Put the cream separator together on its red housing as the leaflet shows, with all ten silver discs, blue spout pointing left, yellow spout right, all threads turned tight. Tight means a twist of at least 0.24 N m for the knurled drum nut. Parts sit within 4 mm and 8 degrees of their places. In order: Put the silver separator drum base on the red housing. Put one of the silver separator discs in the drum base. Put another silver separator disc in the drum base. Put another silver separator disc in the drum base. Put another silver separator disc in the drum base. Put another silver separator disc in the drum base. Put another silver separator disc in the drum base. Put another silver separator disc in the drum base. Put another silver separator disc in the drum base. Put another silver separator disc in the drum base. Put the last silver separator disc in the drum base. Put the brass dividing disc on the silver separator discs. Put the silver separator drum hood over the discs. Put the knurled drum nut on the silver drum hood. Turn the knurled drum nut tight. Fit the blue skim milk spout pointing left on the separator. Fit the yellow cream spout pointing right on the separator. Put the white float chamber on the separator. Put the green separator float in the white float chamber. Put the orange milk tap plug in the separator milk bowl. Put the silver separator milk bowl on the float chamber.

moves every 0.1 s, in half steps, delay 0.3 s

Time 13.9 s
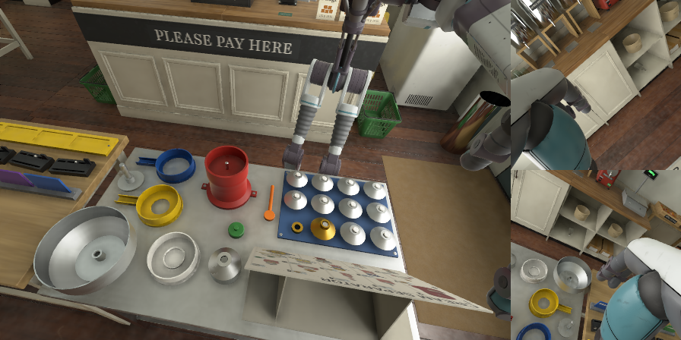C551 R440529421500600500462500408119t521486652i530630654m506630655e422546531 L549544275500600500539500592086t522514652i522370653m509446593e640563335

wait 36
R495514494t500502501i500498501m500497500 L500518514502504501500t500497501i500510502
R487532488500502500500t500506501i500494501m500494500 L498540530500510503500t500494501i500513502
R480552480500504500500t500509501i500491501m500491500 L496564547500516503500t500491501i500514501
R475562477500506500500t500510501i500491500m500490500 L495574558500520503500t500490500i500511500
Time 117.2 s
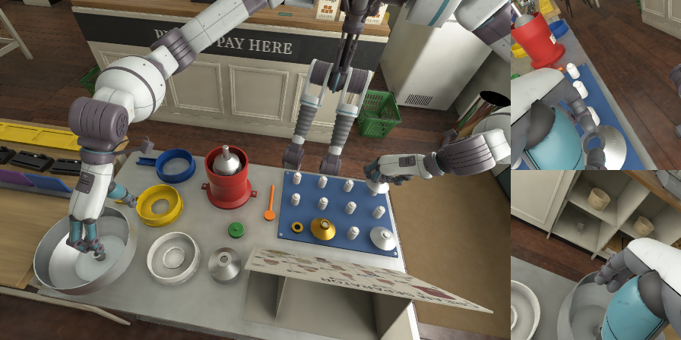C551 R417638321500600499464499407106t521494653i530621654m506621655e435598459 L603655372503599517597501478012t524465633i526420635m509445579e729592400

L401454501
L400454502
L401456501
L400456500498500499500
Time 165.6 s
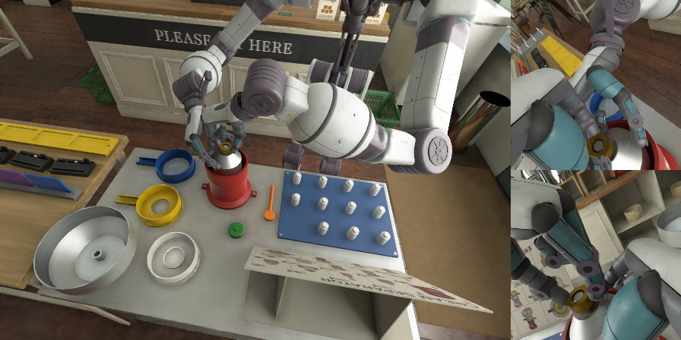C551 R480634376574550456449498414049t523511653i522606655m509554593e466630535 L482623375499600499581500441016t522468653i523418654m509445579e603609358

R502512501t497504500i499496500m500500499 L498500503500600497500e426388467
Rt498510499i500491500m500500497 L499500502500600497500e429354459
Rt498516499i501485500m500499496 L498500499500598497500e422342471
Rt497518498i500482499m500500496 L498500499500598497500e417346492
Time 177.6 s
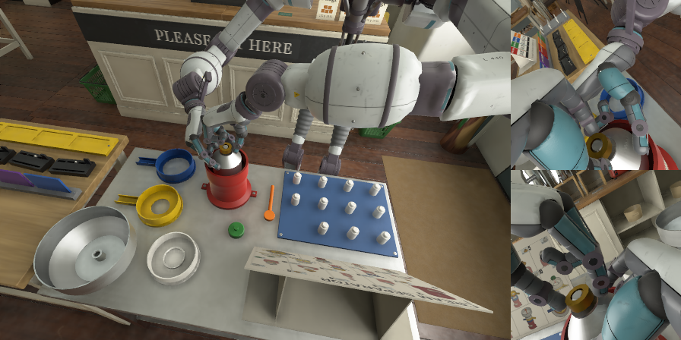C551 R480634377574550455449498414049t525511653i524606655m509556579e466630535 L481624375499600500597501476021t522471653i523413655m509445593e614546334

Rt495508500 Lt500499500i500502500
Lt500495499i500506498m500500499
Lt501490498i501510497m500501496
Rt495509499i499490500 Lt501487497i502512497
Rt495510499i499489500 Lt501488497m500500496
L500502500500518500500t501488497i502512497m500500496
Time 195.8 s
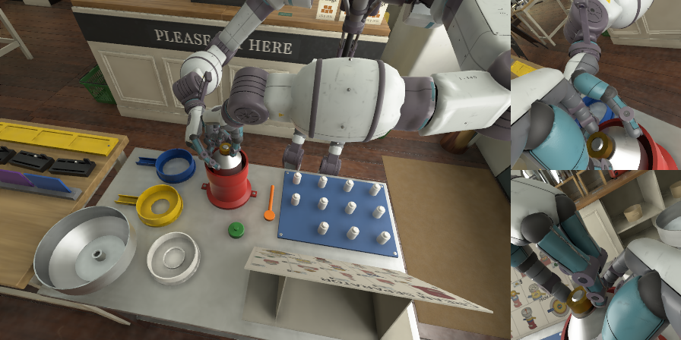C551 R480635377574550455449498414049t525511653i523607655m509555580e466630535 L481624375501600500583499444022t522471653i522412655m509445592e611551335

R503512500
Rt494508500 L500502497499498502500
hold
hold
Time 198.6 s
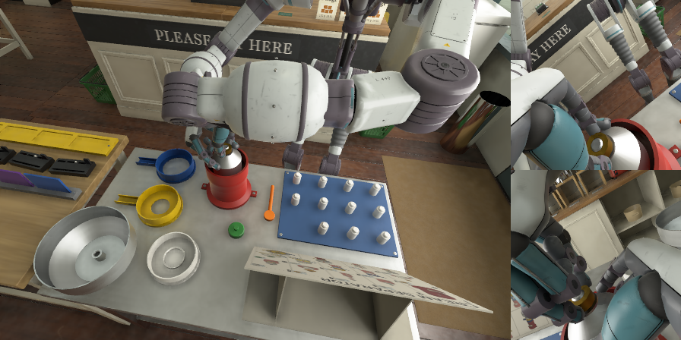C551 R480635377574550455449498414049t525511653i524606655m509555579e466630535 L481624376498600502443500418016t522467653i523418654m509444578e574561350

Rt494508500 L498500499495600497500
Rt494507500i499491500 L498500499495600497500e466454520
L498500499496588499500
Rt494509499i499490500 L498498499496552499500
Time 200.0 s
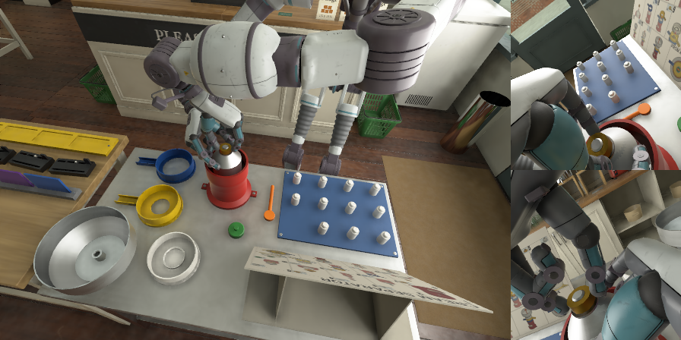C551 R480635377574550455449498414049t525511653i524606655m509555579e466630535 L482624376500600500401500510019t522469653i523415654m509444578e559549358

Rt495507500i499491500 L498502499500452500500e504514498
Rt495506500i499492500 L498502496500418500500
Rt495507500i499491500 L498502496502402501500t500501500m500500501e526534484
L500504497503400500500m500501503
Rt495509500i499490500 L500500497503400500500e551530470
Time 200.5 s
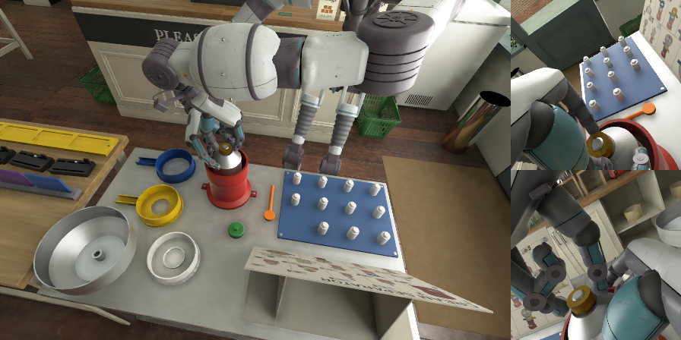C551 R480635377574550455449498414049t525511653i524607655m509555579e466630535 L481624376500600499402499478020t522470653i523414655m509444578e560552358

Rt495510499i499489500 L500502497502400501500
L500500497502400501500e582524458
L501502496503400502500
L501500496502400504500i500499500m500501505e601516454
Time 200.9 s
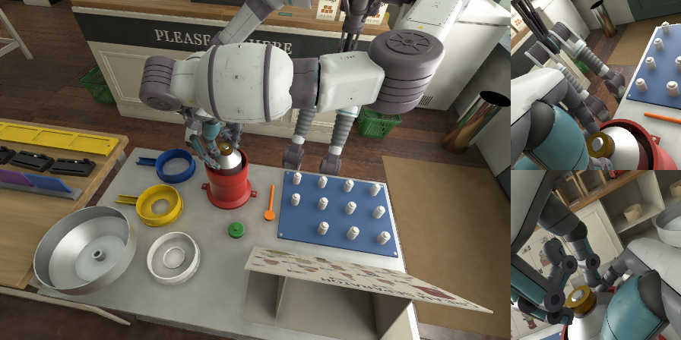C551 R480635377574550455449498414049t525511654i524606655m509555579e466630535 L481624376500600499435499424020t522470653i523414655m509445581e570558352

Rt495508500i499490500 L502502497502400504500i499499500m500501506
Ri499491500 L500500497502400504500t500501500m500500506e609502460
Rt495507500 L500502497504402505500m500500505
L501500498504408505500m500500503e591480472
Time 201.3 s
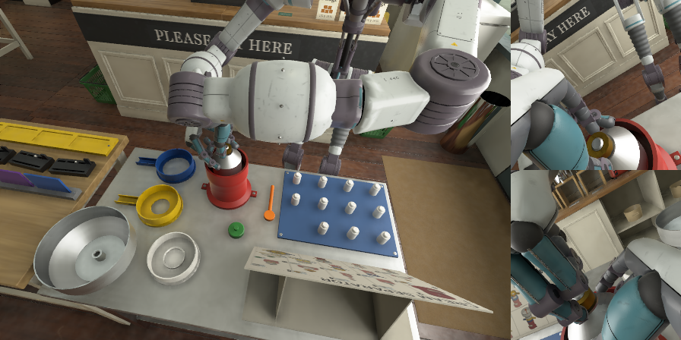C551 R480635377574550455449498414049t525512653i524606655m509555579e466630535 L481624375501600498503498400020t522470653i523414655m509446584e590561342

Rt495509500i499490500 L503500500502416504500m499500503
Ri499489500 L500498500502426504500m499500503
L502502501502434504500m500500502e540454489
Rt495510499i499488500 L500502500500438503500
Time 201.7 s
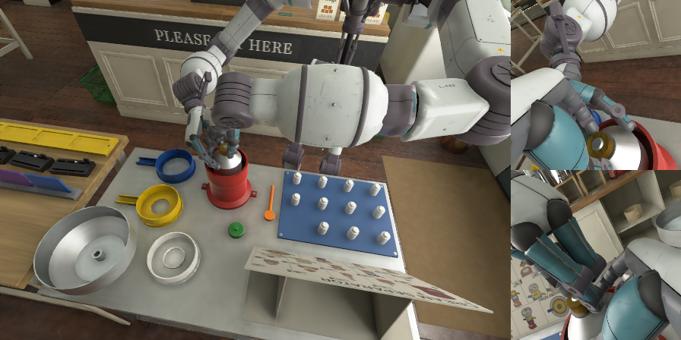C551 R480634377574550455449498414049t525511653i524606655m509555579e466630535 L481624375501600499572499431021t522471653i522413655m509446590e607556336

Rt495511499i499487500 L500500500500452503500e521478495
Rt495512499 L500502503500476503500
R501514498t495511499
Rt495510499 L498500496
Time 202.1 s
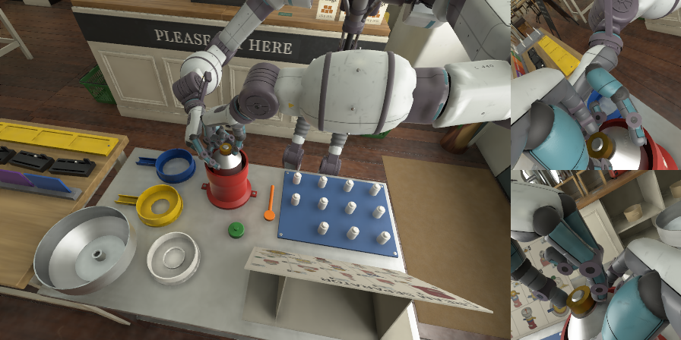C551 R480634377574550455449498414049t525512653i524606655m509555579e466630535 L481624375501600500594499465021t522471653i522413655m509446592e613548335

R501512498
Ri499489500
Lt499499500i500501500
Rt495509500 Lt500496500i501505500
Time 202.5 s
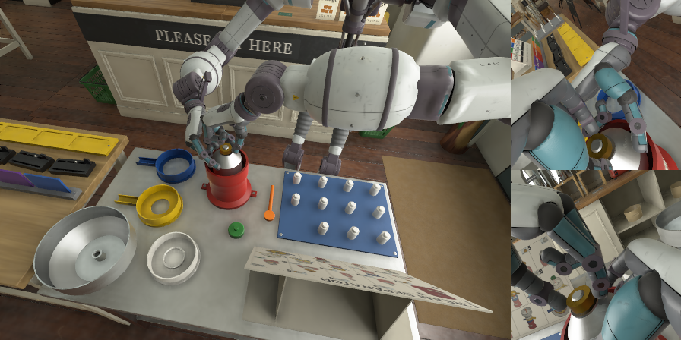C551 R480635377574550455449498414049t525511653i524606655m509555579e466630535 L481624375500600500596501471021t522471653i522413655m509446592e614549334

hold
Lt500496500i501505500
Rt495511499 Lt500499500i500502500
Rt495512499i499487499 Lt500495499i500506499m500500498
Lt501490498i501510498m500501496
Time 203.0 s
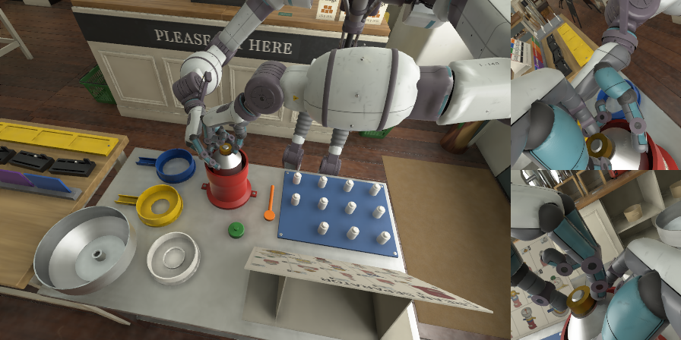C551 R480635377574550455449498414049t525511653i524606655m509555579e466630535 L481624375499600500596501471017t522469653i523417655m509446592e614549334

Lt501489497i502511497
Rt495510500i499489500 L498502499500502500500t501487497i502512497m500500496
R502512501t495508500i499491500 L498502499500522500500m500500496
Ri498492500 L498500499500544500500m500500496
L498500499500558500500m500500496e483552507
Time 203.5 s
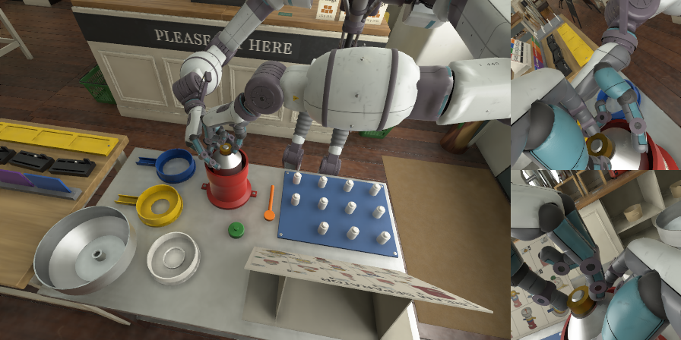C551 R480635377574550455449498414049t525511653i524606655m509555579e466630535 L481624375499600500595501470015t522468653i523418655m509447588e614549334

Ri499490500 L500502497501566498500
Rt495509500i499489500 L498502499501574498500m500500496
L496500499500580497500
Rt495510499 L496500499500588497500e415520526
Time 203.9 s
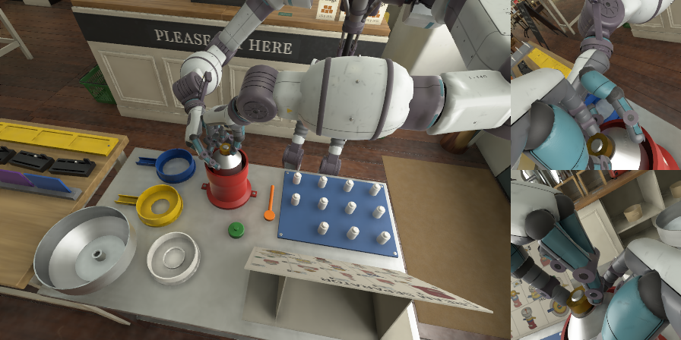C551 R480635377574550455449498414049t525511653i524606655m509555579e466630535 L482624375499600500577501436015t522467653i523418655m509446583e610558336

Rt495511499i499488500 L497500498500596497500m500498499
Ri499486500 L497500498500600497500e393494537
Ri499487499 L497502500500600497500
Rt494510499 L497500500497600498500e394476542
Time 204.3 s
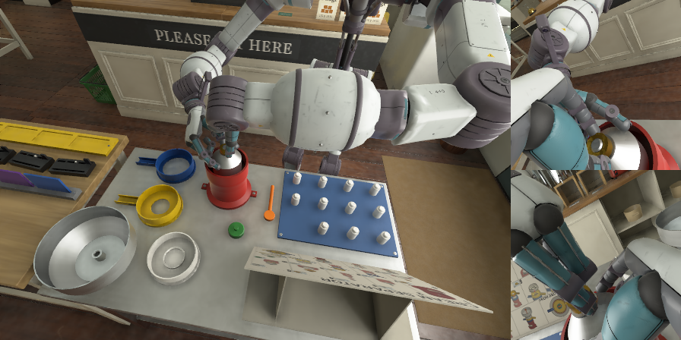C551 R480634377574550455449498414048t525512653i524607655m509555579e466630535 L481624375498600500523501403015t522467653i523418655m509446580e595564341

L497500500495600497500
Rt494509499i499490500 L497500500495602497500e409468545
Rt494507499i499492500 L497500500495602497500
Rt494505500i499493500 L498500499495600497500e437464536
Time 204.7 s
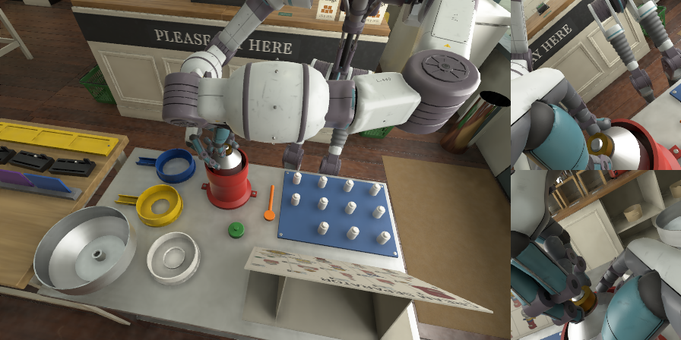C551 R480635377574550455449498414049t525512653i524606654m509555579e466630535 L481624376498600502451500413015t523467653i523418655m509445579e575561350

Rt494504500i499494500m500500502 L498500499495600497500
Ri498495500m500500503 L498500499497600498500t499489498i502513497m500500499e463452520
Ri498494500 L498500499496592499500
Rt494506500i498493501 L498500499496556499500
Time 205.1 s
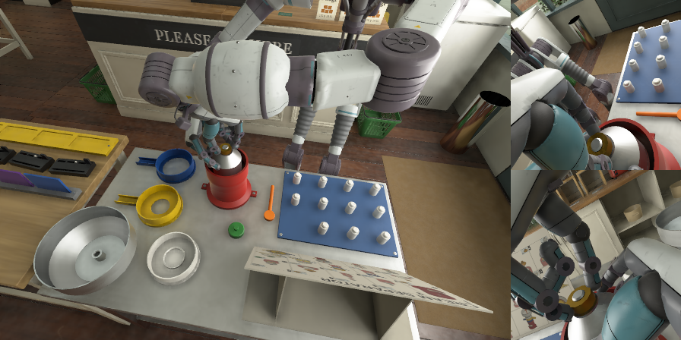C551 R480635377574550455449498414049t525511653i524607654m509555580e466630535 L482625376499600502402500478015t523467653i523418655m509444579e562555357

Rt494506500i499492501
Rt495507500i499491500m500500498
Rt495511499i499486499
Rt495517499i500481499 Lt500492498i501509498
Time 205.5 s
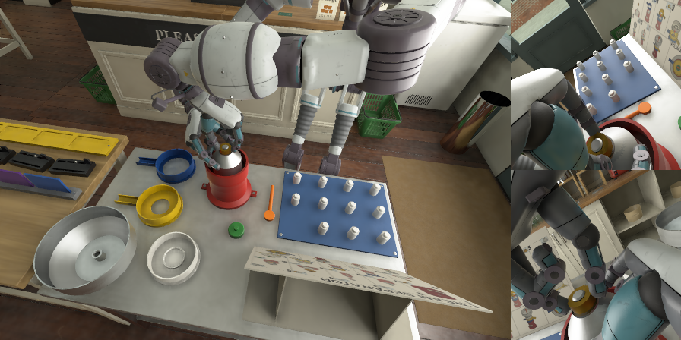C551 R480634377574550455449498414049t525511653i523607655m509555582e466630535 L482624376500600501401500512016t522467653i523418655m509445579e560549358

Rt495516499i500483499 Lt500498500i500503500
Rt495514499i499485499m500500499 Lt500501500i500499500
Rt495511499i499487500
Rt495510499i499488500 Lt500501500
Rt495509499i499489500 Lt500501500i500500499
Rt495508500i499490500 Lt500503500i500497500
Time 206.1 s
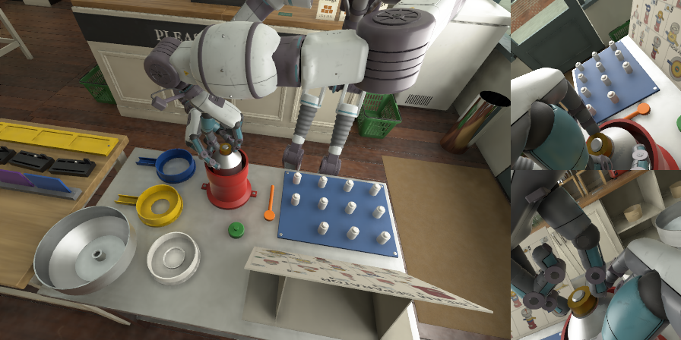C551 R480634377574550455449498414048t525512653i524606655m509555579e466630535 L482624376500600500401500511018t522468653i523415655m509445579e559549358

Lt500503500i500497500
hold
Ri499489500 Lm500501506
Rt495511499i499487500 L498502499500492500500m500502509
Rt495512499i499486500 L498502499500456500500i499500500m500502509e503514500
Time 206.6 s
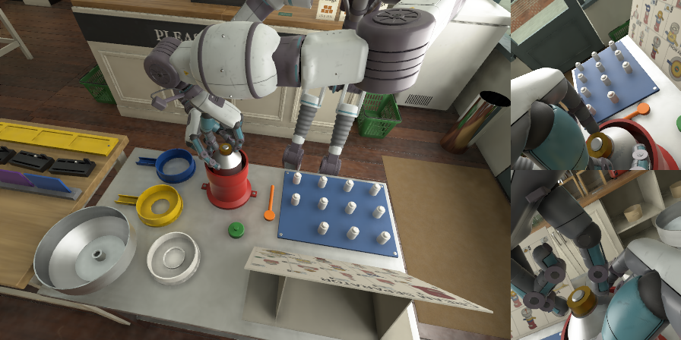C551 R480634377574550455449498414049t525512654i524606655m509555579e466630535 L481624376500600500401500511023t522471653i523412655m509445579e559549358

L500502497500420500500t499500500m500500507
L498502496500404500500m500499505e522534486
L498504496502400501500i500501500m500500503
L498500496502400501500m500499502e551530470
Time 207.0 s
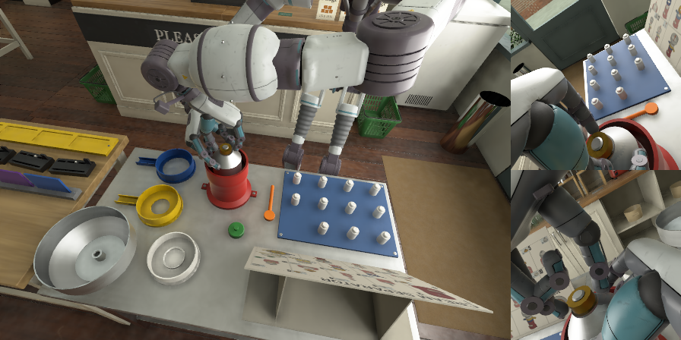C551 R480634377574550455449498414048t525512653i524607655m509555579e466630535 L481624376500600500402500481022t522472653i522412655m509447589e560552358

L501500496503400500500
L500500497502400501500e576522459
L501504498503400502500
L500500497503400502500e601518454
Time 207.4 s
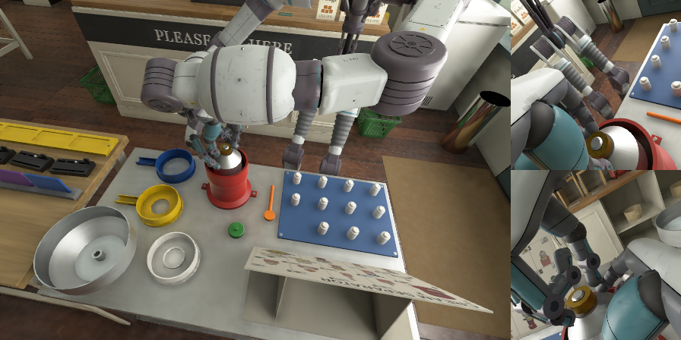C551 R480634377574550455449498414048t525512653i524606655m509555579e466630535 L481624375501600499447499415022t521472653i522413655m509446593e570558352

L501502496503398502500
L501500496502398504500e609504460
L501500498502402504500
L501498498502410504500e591480472
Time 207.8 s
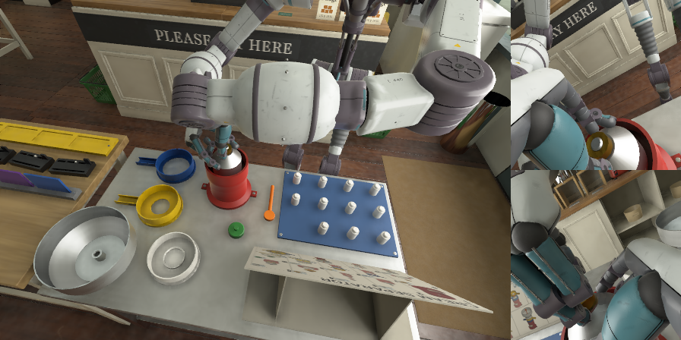C551 R480634377574550455449498414048t525512653i524606655m509555579e466630535 L481625375501600499519498402022t521472653i522413655m509445593e588561343

L502502501504416505500
R501512498 L500500500501424506500e563460481
L500500500502434504500
L500500500500440503500
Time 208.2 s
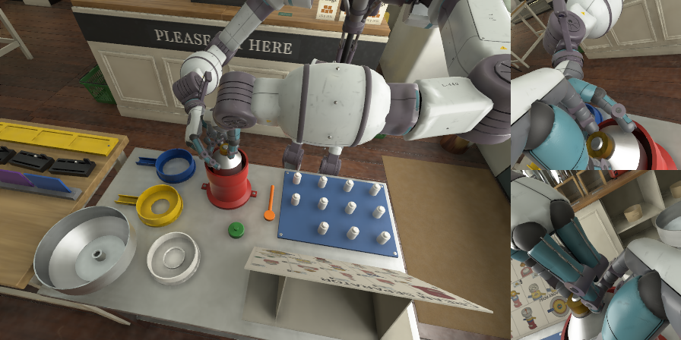C551 R480634377574550455449498414048t525512653i523606655m509555579e466630535 L481625375501600500575499434022t521472653i522413655m509445593e606557337

L500502500500450503500e523476495
L499500502500472503500
hold
hold
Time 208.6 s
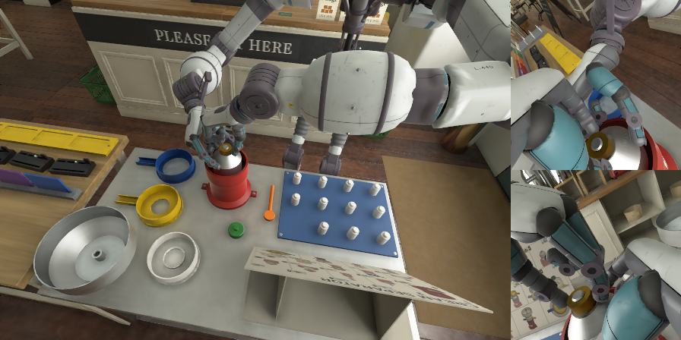C551 R480634377574550455449498414048t525512653i523606655m509555579e466630535 L481624375500600500595500468022t521472653i522413655m509445593e613549335

Lt500498500i500502500
Lt500495500i500506500
Lt500495500i501506500
Lt500499500i501506500
Lt501496499i501504499
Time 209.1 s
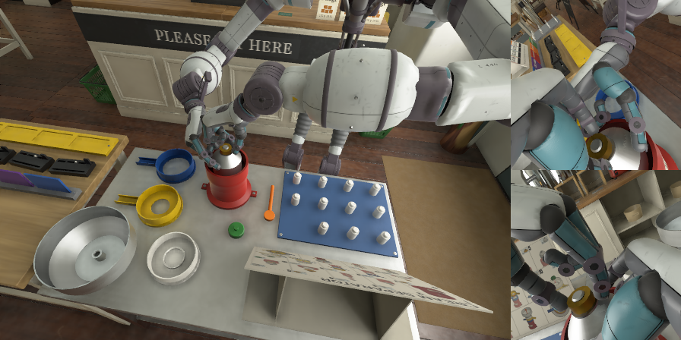C551 R480634377574550455449498414048t525512653i523606655m509555579e466630535 L481624375500600500595500469019t521470653i522415655m509445593e613549334

Lt501492498i501508498m500500497
Lt501487497i502511497m500501496
L500502497500520500500m500501496
L500502497500544500500i502512497m500500496e492536504
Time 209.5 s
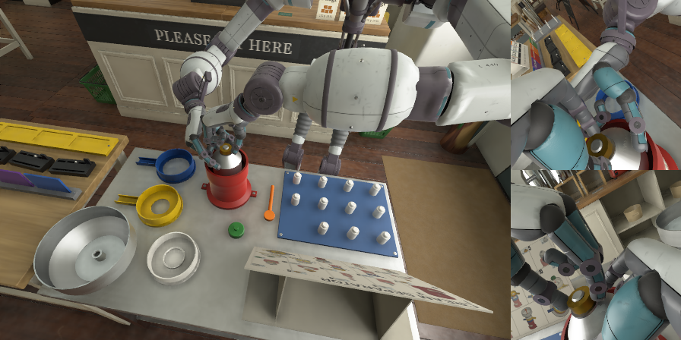C551 R480634377574550455449498414048t525512653i523606655m509555579e466630535 L481624375500600500595500469016t522468653i523418655m509445592e613549334

L498502499500556500500i501513497m500500496
L498502499500564500500m500500496
L498500499501574498500
L498500499501580498500m500500496
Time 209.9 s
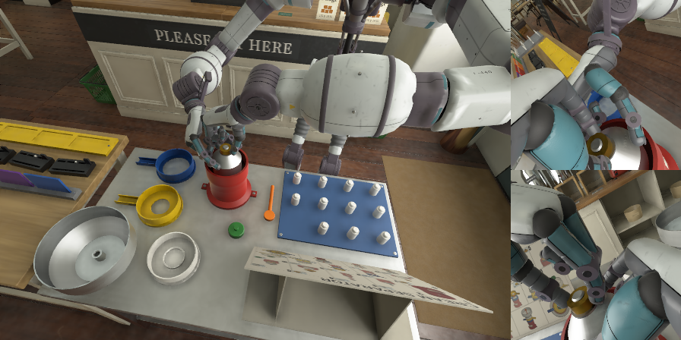C551 R480634377574550455449498414048t525512653i523606655m509555579e466630535 L482624375499600500581501441015t522467653i523418655m509446586e612555335

L496502499500588497500
L496500499500596497500m500500496e399506531
L496500499500600497500
L496500499500602497500m500499498e389482541
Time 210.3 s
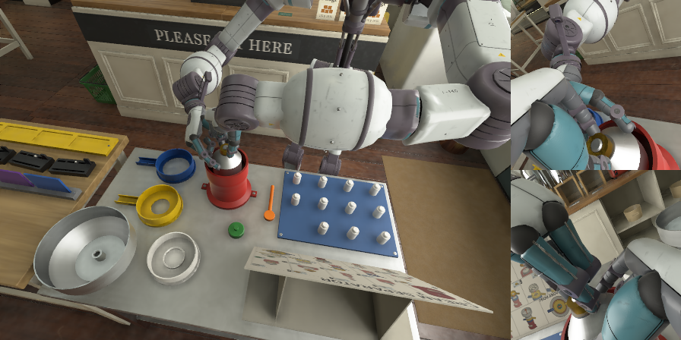C551 R480634377574550455449498414048t525512653i523606655m509555579e466630535 L481624375498600500532501405015t522467653i523418655m509446581e600564339

L497500500498602496500
L497500500495600497500e401472545
L497500500495600497500
L498500499495600497500e424468541
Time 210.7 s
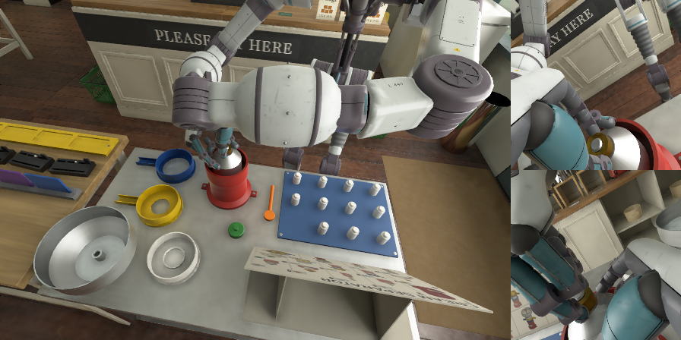C551 R480634377574550456449498414048t525512653i523606655m509555579e466630535 L481624375498600502467501405015t522467653i523418655m509445579e579562348

L498500499497600498500
L498500499497602498500e451460527
L498500499497602498500e463448520
L497500500494594498500
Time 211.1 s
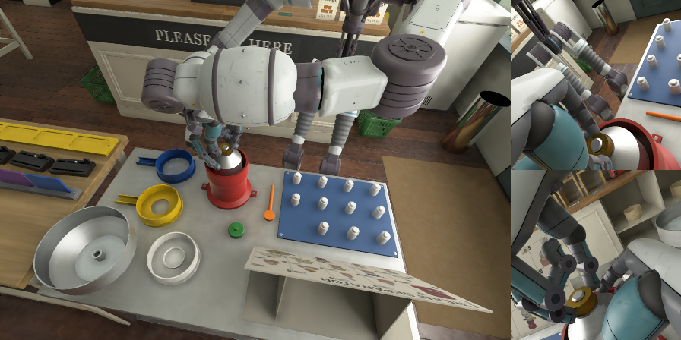C551 R480634377574550455449498414048t525512653i523606655m509555579e466630535 L482625376499600503408500460015t522467653i523418655m509445579e564557356

L497500500496558499500
Rt494511499i500487499 L498500499497522500500
L500500497
hold
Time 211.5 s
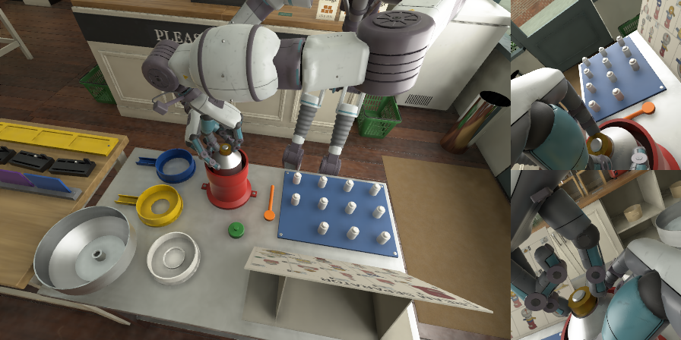C551 R480634377574550455449498414048t525512653i523606655m509555579e466630535 L482625376500600501401500512015t522467653i523418655m509445579e560549358

Rt494510500i500489500 L498500499498500499500t500491498i502510497m500499500
Rt493508500i499491500 Lt500497499i501503499m500499500
Rt494507500i499492500 Lt500501500i500499500m500501500
Rt494508499 Lm500501500
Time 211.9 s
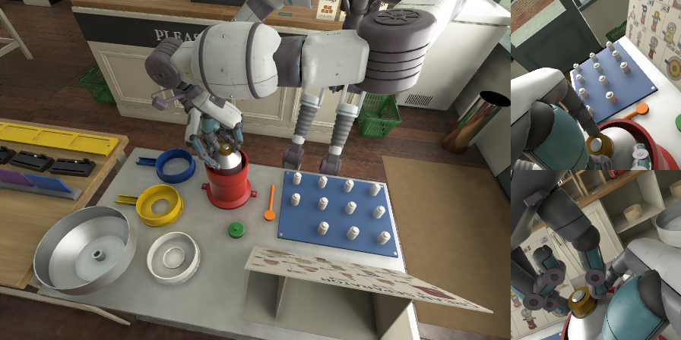C551 R480634377574550455449498414049t525511653i524606655m509555579e466630535 L482625376500600500401500514016t522467653i523418655m509444579e559549358

Rt494510499i499489500 Lt500501500
Rt494511499i499488500 Lt500501500i500499500
Ri499489500 Lt500503500i499497500
Rt494509500i499490500 Lt500504500i499496500
L498502499t500503500m500500503
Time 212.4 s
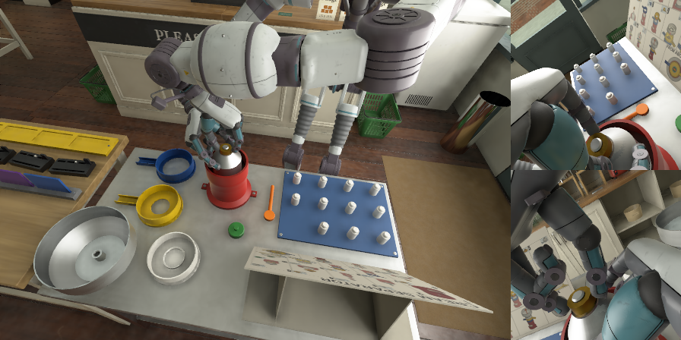C551 R480634377574550455449498414049t525512653i524606655m509555579e466630535 L482625376500600500401500514019t522469653i523415655m509445579e559549358

Rt494508500 Lt500501500m500500507
Rt494509499 L498502499500494500500t500499500i500500499m500502509e500496500
Rt494511499i499488500 L498502499500460500500i500501499m499501509e500510500
Rt494512499i499487500 L497502498500422500500m499500506
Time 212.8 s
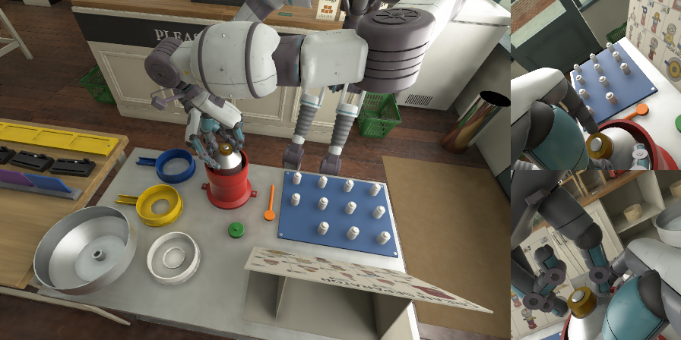C551 R480634377574550455449498414049t525511654i524606655m509555579e466630535 L482625376500600500401500514023t522472653i522412655m509445582e559549358

Rt494511499 L498502496502404501500m500500503e521538488
Rt494510499i499488499 L498502496502402501500m500499502
L500500497502400501500e548530470
L500504497502400501500
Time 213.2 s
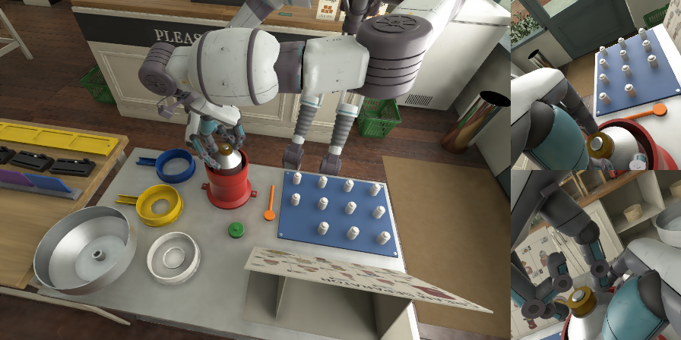C551 R480634377574550455449498414049t525512653i524606655m509555579e466630535 L481624376500600500409500459021t522471653i522412654m509447591e561553357

Rt495509500i499490500 L501500496502400501500e573526459
Rt495507500i499492500 L501502496503400502500m500500501
Rt494505500i498494500 L501500496503400502500e597518454
Rm500500501 L501502498503402502500
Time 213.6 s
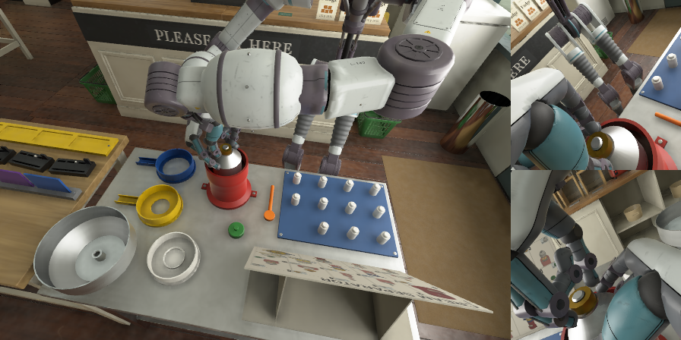C551 R480634377574550455449498414049t525511653i524606654m509555579e466630535 L481625376500600499452499412022t522471653i522412654m508446592e573559350

Ri499493500m500500502 L500500497502402504500e605506459
Rt495508499i499491500m500500501 L501500498502402504500
Rt495509499 L501500498502406504500e597486471
Rm500500499 L501502498502414504500
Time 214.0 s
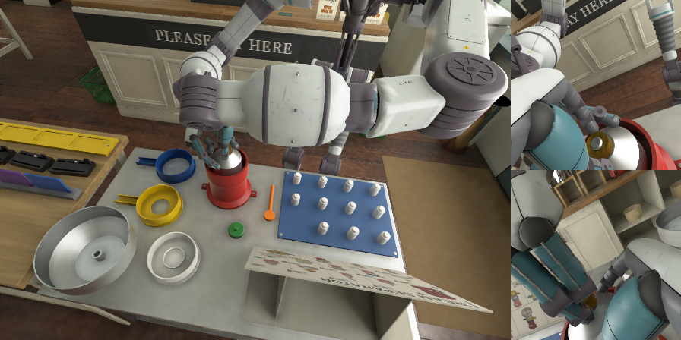C551 R480634377574550456449498414049t524511653i524606655m509555580e466630535 L481625375501600499531498405022t522471653i522412654m509446593e592561341

Rt495507500 L501500498502424504500e566462480
Rt495506500i499492500 L500502500502432504500
R500514500t495505500i499493500 L500500500501438506500
Rm500500501 L500500500499450504500
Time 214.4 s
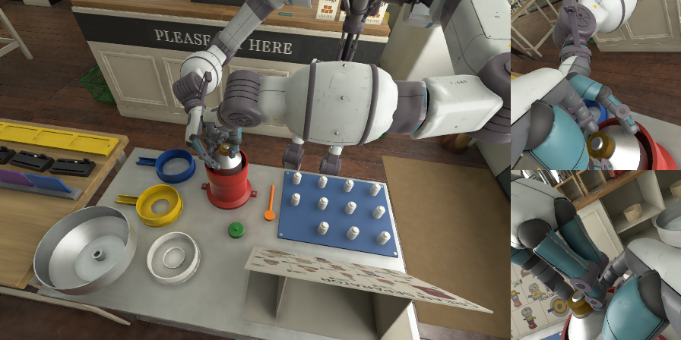C551 R480634377574550455449498414049t525511653i524606655m509555579e466630535 L481625375501600500576499435022t522471653i522412654m509446593e608555336

R502512501t494506500 L500500500500472503500e510474497
hold
Rt494506500
Rt495507499i499491500m500500499
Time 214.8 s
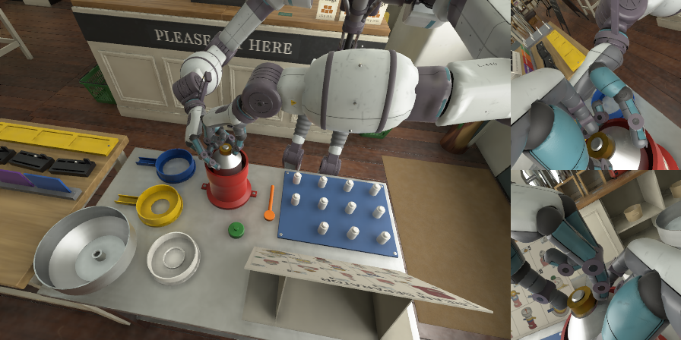C551 R480635377574550455449498414049t525512653i524607655m509555580e466630535 L482624375500600500594500466022t522471653i522412654m509446593e613547334

Rt495509499i499489500 Lt499498500i500502500
Lt500496500i501505500
Rt495507500i499490500 Lt500496500i501508500
Rt494506500i498492500 Lt500496500i500504500
Rt494505500 Lt500499500i500501500
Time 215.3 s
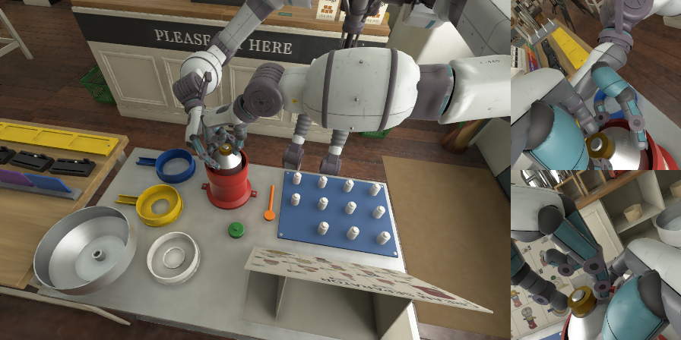C551 R480635377574550455449498414049t525512653i524607655m509555579e466630535 L482625375499600500594501466019t521469653i523414655m509446593e613547334

Lt500494499i500504499m500500498
Rt494506500 Lt501490498i502509498m500501496
Ri499491500 Lt501489497i502510497
Rt494507499 L498502499500510500500i502511498m500500496
Rt494509499i499489500 L498502499500532500500t501490498i501510498m500500496e493532503
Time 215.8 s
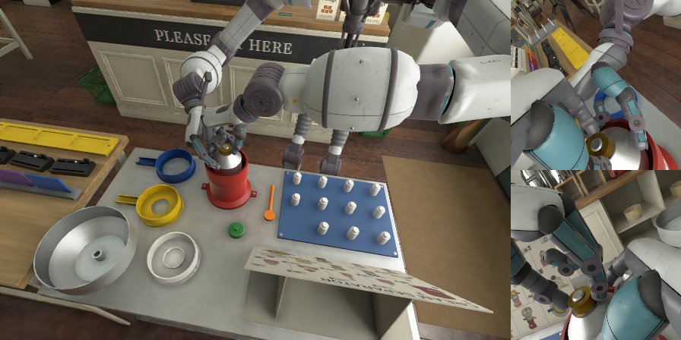C551 R480635377574550455449498414049t525511653i523607655m509555579e466630535 L481624375499600500594501466016t521468653i523416655m509446592e613547334

L497500500500552500500m500500496e487574508
Rt495507500i499490500 L498502499500560500500t500490498i501511497m500500496e478586514
Ri499491500 L498502499501570498500t500489498i502512497m500500496
Rt494506500i499492500 L497502500500580497500m500500496
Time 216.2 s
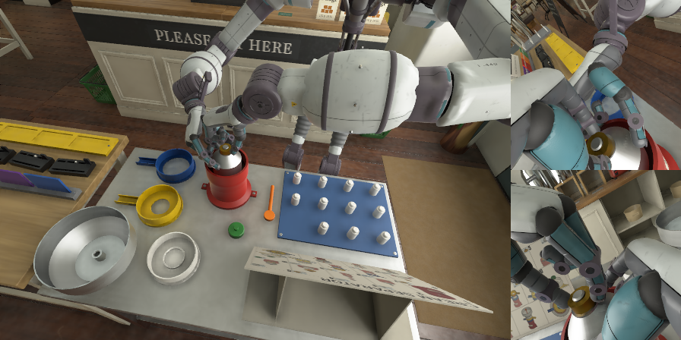C551 R480635377574550455449498414049t525512653i524607655m509555579e466630535 L481625375499600500588501452015t522467653i523417655m509447586e612555335

R500512500 L497502500500588497500
Ri499491500 L497502500500594497500i501512497m500499498e403506529
Rt495508499 L497502500500598497500
Ri499490500 L497500500498600496500m500498498e389482539
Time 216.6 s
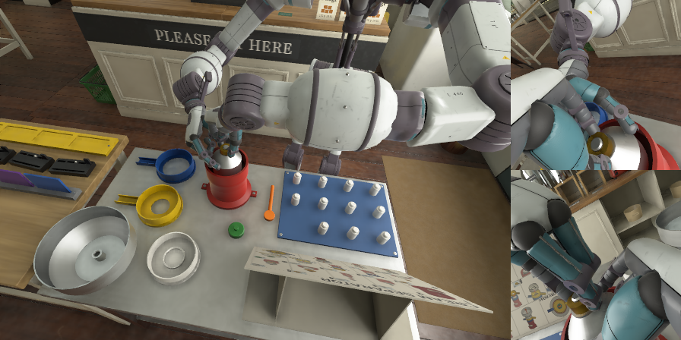C551 R480634377574550455449498414049t525511653i524607655m509555579e466630535 L481625375498600500550501414014t522467653i523417655m509446581e601566340

L497500500498600496500
L497500500497602498500e400470544
Rt494507500i498491500 L497502500497602498500
Rt494506500i499492500 L497500500495600497500t497489497e418464542
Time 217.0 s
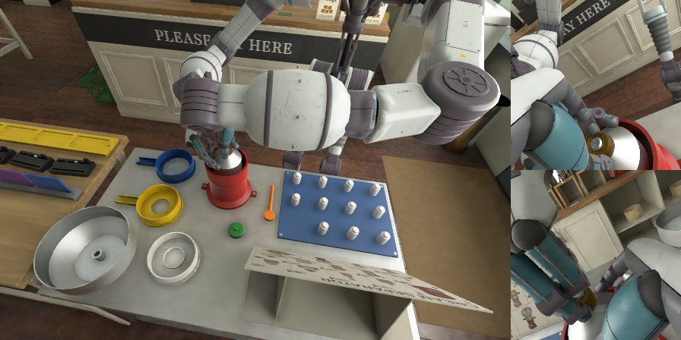C551 R480635377574550455449498414049t525512653i524606655m509555579e466630535 L481625375498600501480501402015t522467653i523417655m509445579e580564347

Rt494505500i499493500 L497500500495600497500
Rm500500501 L498500499495602497500e447458529
Rt494506499 L500500500495586497500t494490497e463454520
Rt495507499i499492500 L499500502495558497500
